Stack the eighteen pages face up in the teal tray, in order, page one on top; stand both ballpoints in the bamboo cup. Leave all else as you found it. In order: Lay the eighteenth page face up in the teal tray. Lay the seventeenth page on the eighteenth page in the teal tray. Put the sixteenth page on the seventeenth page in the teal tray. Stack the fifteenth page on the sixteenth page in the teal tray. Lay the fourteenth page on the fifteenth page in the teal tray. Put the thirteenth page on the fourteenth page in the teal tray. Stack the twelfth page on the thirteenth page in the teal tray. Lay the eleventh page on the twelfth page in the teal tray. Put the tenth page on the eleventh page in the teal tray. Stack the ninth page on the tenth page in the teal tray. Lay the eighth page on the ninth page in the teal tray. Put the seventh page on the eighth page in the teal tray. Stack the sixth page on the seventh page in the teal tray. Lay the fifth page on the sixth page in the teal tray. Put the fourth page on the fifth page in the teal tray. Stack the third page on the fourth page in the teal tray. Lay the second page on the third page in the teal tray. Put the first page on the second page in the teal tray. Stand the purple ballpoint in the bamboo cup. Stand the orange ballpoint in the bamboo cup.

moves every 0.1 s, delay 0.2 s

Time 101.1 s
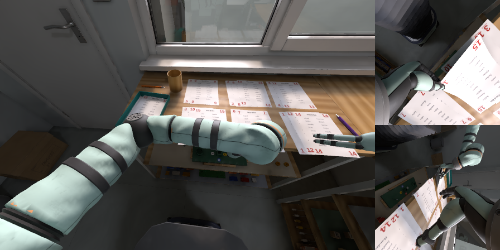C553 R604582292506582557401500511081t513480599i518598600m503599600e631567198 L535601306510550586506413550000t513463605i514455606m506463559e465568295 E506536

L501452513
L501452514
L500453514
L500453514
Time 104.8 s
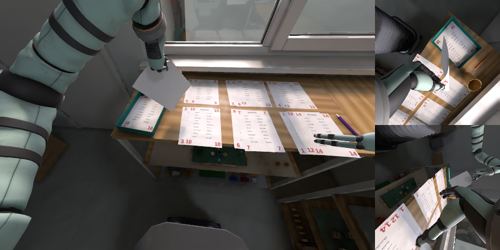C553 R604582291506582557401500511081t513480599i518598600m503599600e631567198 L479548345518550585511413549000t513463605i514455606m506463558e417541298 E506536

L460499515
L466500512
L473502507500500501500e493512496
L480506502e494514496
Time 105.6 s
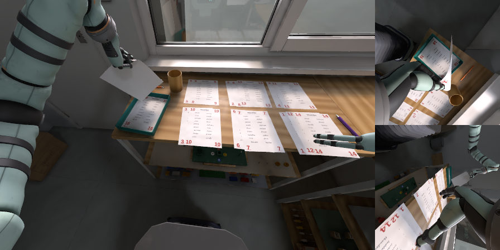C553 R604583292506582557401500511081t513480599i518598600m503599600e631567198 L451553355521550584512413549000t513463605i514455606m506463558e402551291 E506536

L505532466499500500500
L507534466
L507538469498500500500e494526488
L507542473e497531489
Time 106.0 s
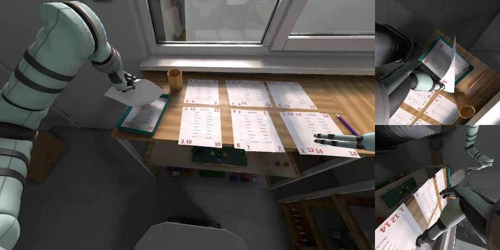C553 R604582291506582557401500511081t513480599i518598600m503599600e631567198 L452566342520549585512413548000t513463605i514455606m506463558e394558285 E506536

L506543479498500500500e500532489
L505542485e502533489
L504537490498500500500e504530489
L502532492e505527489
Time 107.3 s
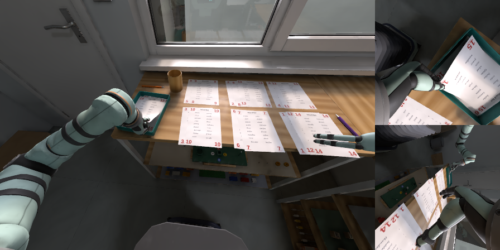C553 R604583292506582557401500511081t513480599i518598600m503599600e631567198 L456600328520553582512415552000t513463605i514455606m506463558e393583274 E506536

L500495501t500513499i498490499m500500504
L500495501t501513499i499490499m500500504
L499495496t500511499
L497495489t500505500
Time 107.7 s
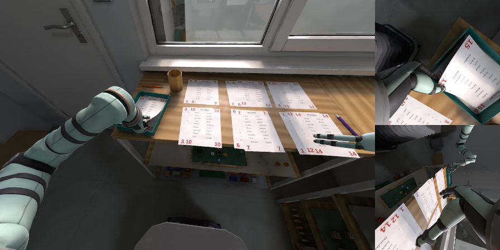C553 R604583292506582557401500511081t513480599i518598600m503599600e631567198 L457599328521553582513415552000t513469605i513450606m506463561e393582275 E506536

L497496486t500502500i500499500
L496495487
L497488491500500501500
L498478495
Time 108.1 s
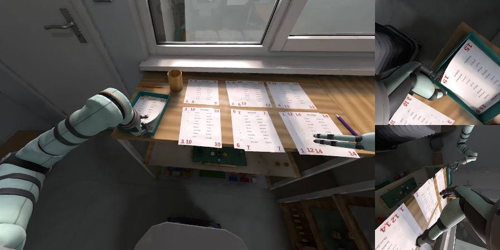C553 R604583292506582557401500511081t513480599i518598600m503599600e631567198 L456597324521553582513415551011t513477605i513444605m506463562e391580274 E506536

L499471497e499478509
L500468498e499477510
L500468499
L500470499
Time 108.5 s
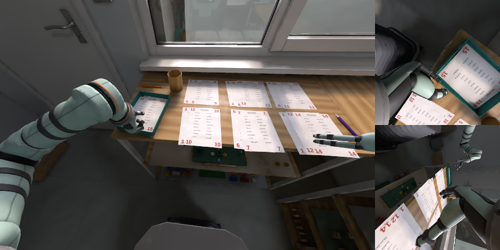C553 R604583292506582557401500511081t513480599i518598600m503599600e631568198 L455588322520553582513415551010t513477605i513444605m506463562e389572276 E506536

L499478499
L499487499
hold
L499497500
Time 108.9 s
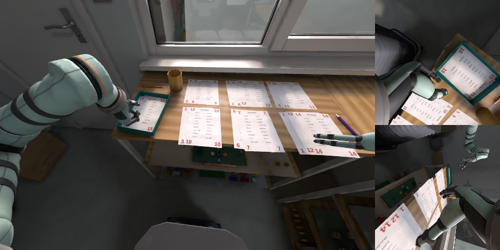C553 R604582292506582557401500511081t513480599i518598600m503599600e631567198 L455577322520553582514415552010t513477605i513444605m506463562e388561280 E506536

hold
hold
hold
B502495498
B505486493
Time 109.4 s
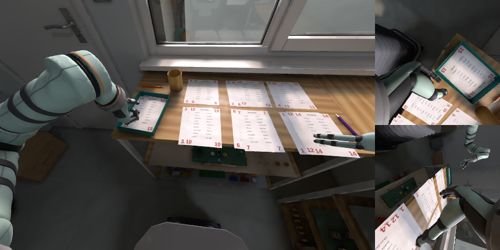C553 R604582292506582557401500511081t513480599i518598600m503599600e631567198 L455576322520553582513415552010t513477605i513444605m506463562e389560280 E506536

B508475488
B511465483
L505498499 B513455478
B515448475
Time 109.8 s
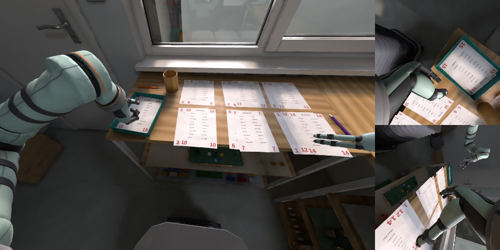C553 R605582292507582557401501511081t513480599i518598600m503599600e633567198 L456577322520553582513415551010t513477605i513444605m506463562e391560280 E506536

B517443473
B519440471
B519438470
B518439470
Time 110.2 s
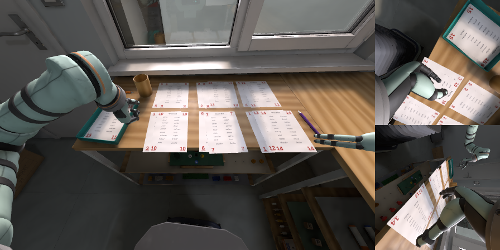C553 R605582292506582557401500511081t513480599i518598600m503599600e632567198 L455577322520553582513415551010t513477605i513444605m506463562e389560280 E506536

B517441471
B516446473
B515452477
B512461481
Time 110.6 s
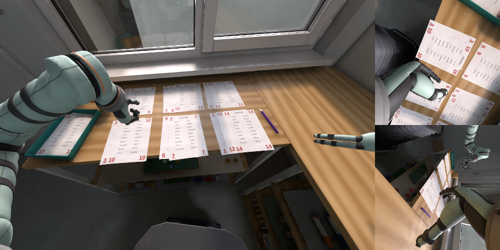C553 R604583291506582557401500511081t513480599i518598600m503599600e631567197 L455576322520553582514415552010t513477605i513444605m506463562e388560279 E506536

B509470485
B506480490
B503491496
hold
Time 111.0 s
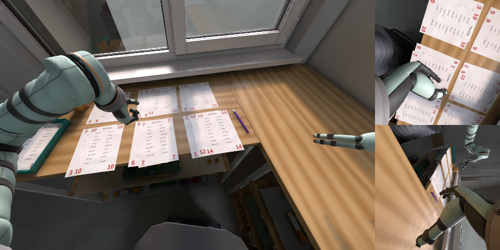C553 R604583291506582557401500511081t513480599i518598600m503599600e630567197 L454576322520553582514415552010t513477605i513444605m506463562e387560279 E506536

hold
R512498497 L519505493500497500500 B500500500
R527499496 L543510487501495500500
R525500497 L551512485501494500500
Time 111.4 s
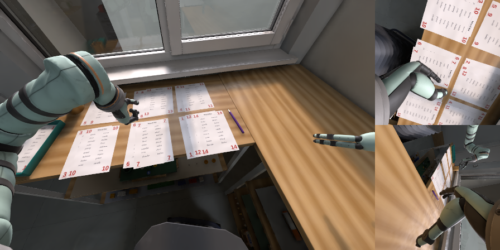C553 R604582292506582557401500511081t513480599i518598600m503599600e632567198 L455577322520553582513415551010t513477605i513444605m506463562e388560279 E506536

R512499498 L549512484500494500500e545500529
R503497498 L546512484500494499500e549501526
L545512484500495499500e550500522
L546512484500495499500e552499517
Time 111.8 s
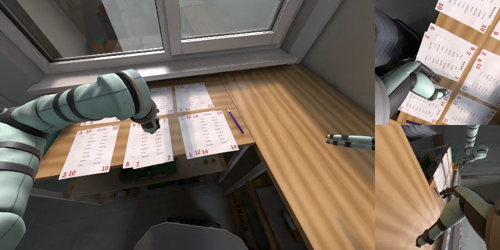C553 R612582291506582557401500511081t513480599i518598600m503599600e631568197 L474582316512552584509415552010t513477605i513444605m506463562e404558292 E506536

L547512484501494499500e553500513
L547512484501494499500e552501509
L546513484500494499500e553503504
L546512484500495499500e553505499
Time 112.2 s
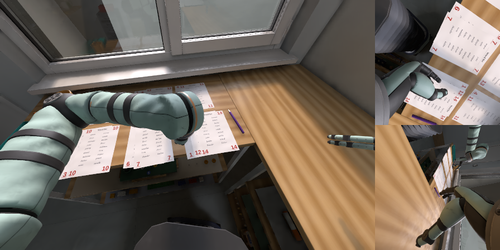C553 R613582290506582557401500511081t513480599i518598600m503599600e631567197 L495588310504551586504414551010t513477605i513444605m506463562e428556300 E506536

L546512484500495499500e552507495
L546512484500494499500e551508491
L546512485500494498500
L546512485500495498500
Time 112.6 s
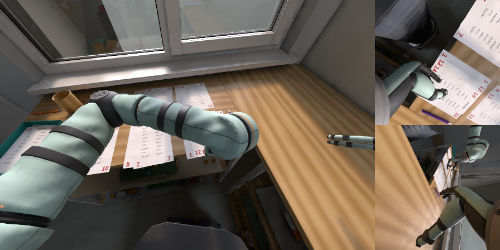C553 R613582290506582557401500511081t513480599i518598600m503599600e631567197 L516595303496551586499414551010t513477605i513444605m506463562e452557301 E506536

L544513486500495499500
L535516491500496499500
L525519496500498499500
R498498499 L512522502500499499500
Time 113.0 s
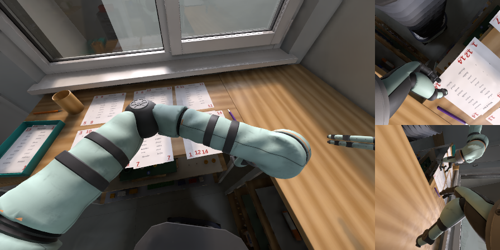C553 R613582290506582557401500511081t513480599i518598600m503599600e631567197 L536601297488550586494413549010t513477605i513444605m506463562e474559293 E506536

L503522506e501514496
L499515505e498508499
L499507503e499505499
L499502501
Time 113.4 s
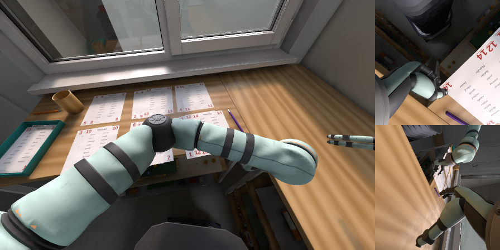C553 R612582290506582557401500511081t513480599i518598600m503599600e631567197 L543610297486549586493413549010t513477605i513444605m506463562e480565289 E506536

hold
hold
L499500508499500499500t500497500i500502500
L498500515t500495500i500504500
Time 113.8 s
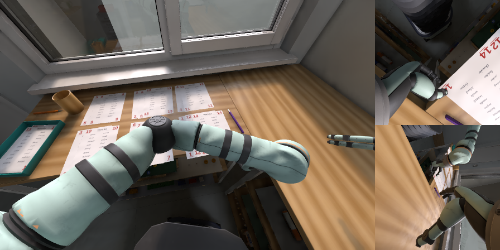C553 R612582290506582557401500511081t513480599i518598600m503599600e631567197 L543613298486550586492413549010t513477605i513444605m506463562e480566289 E506536

L498497510t500495500i500504500
L499494502t500495500i500504500
L499493499t499495500i500504500
L499493498t500495500i501504500
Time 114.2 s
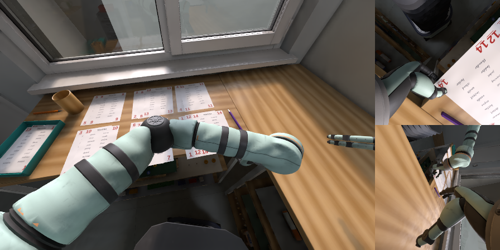C553 R612582290506582557401500511081t513480599i518598600m503599600e631567197 L543613303487551585492414550005t513473605i513447605m506463562e478566289 E506536

L499494499t500495500i501505500
L499495500t500495500i500505500
L499496500t500495500i500505500
L498496500t500495500i501505500
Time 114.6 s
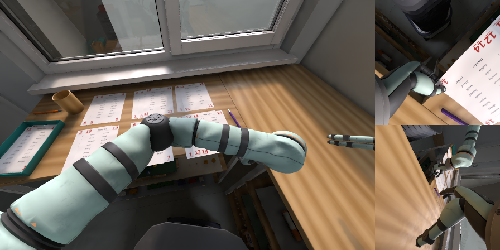C553 R612582290506582557401500511081t513480599i518598600m503599600e631567197 L543611303487551585492414550000t513468605i514452605m506463562e478565289 E506536

L498496500t500494500i501506499
L499495501t500494499i501507498
L499494501t500494498i501505498
L498490501t500491497i501508497m500500498
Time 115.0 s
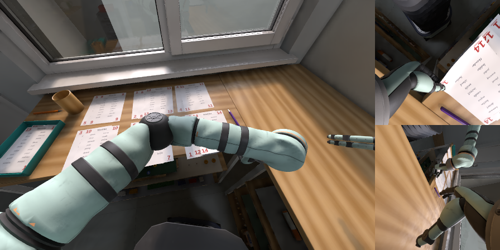C553 R612582290506582557401500511081t513480599i518598600m503599600e631567197 L543610303487551585492414550000t513465606i514455606m506463562e478564290 E506536

L498478503m500500497
L498466505
L498459507m500500497
L497457509t500493498
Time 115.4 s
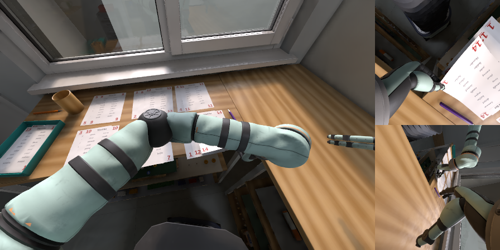C553 R612582290506582557401500511081t513480599i518598600m503599600e631567197 L543605304487551585492414550000t513463605i514455606m506463561e478561291 E506536

L496455512m500500498
L496453513
L496452514e500475500
L497452514
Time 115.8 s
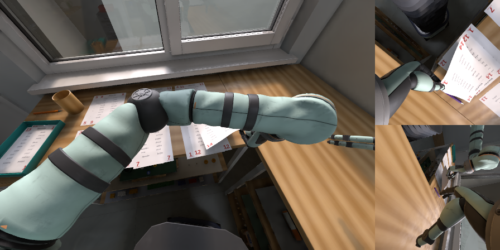C553 R612582290506582557401500511081t513480599i518598600m503599600e631567197 L542587309487551585492414550000t513463605i514455606m506463558e477548293 E506536

L497453514
L496453513
L496456511e500469493
L497461508e502473492
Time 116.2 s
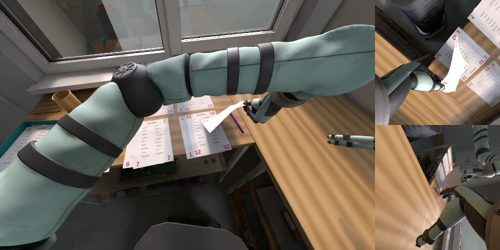C553 R612582290506582557401500511081t513480599i518598600m503599600e631567196 L541566315487551585492414550000t513463605i514455606m506463558e476535292 E506536

L498473505e503483493
L498485502e503493496
L498493500
hold
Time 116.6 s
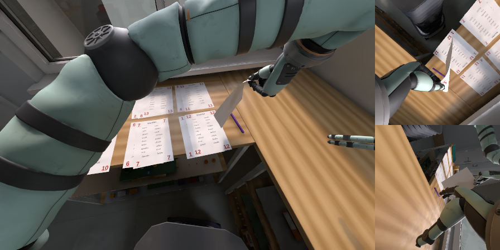C553 R612582290506582557401500511081t513480599i518598600m503599600e631567197 L540550320487551585492414550000t513463605i514455606m506463558e477524290 E506536

hold
hold
hold
hold
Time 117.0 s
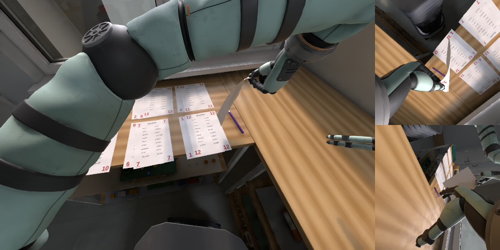C553 R612582291506582557401500511081t513480599i518598600m503599600e631568197 L540549320487551585492414550000t513463605i514455606m506463558e477523289 E506536

hold
hold
hold
hold
